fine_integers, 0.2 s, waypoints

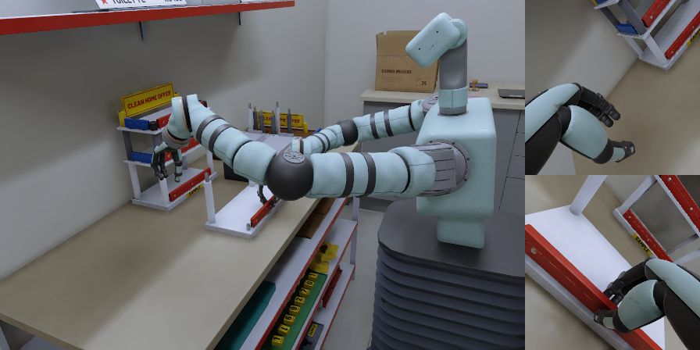R 524 65 926, 3 1 -100, 100 -2 3, 15, tips 13 25 105, 18 52 106, 3 53 105. L 662 343 1114, 1 1 -100, -99 13 -1, 32, tips 13 -17 105, 17 -61 105, 3 -62 106. Base. Camera 42 1056 1507, 41 -82 -40, -90 -43 -5
52392,6531,92644,22356,21881,458,1492,1263,2518,10453,1803,5225,10565,317,5314,10500,66197,34311,111359,-20643,23518,-52,3188,1294,-1705,10451,1739,-6126,10530,306,-6180,10560,0,0,0

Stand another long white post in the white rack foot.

52366,6539,92749,22353,21878,460,1696,1275,2454,10453,1803,5404,10555,319,5449,10498,66200,34321,111351,-20687,23471,-47,3182,1295,-1653,10450,1834,-6126,10530,310,-6233,10555,25,-36,-10
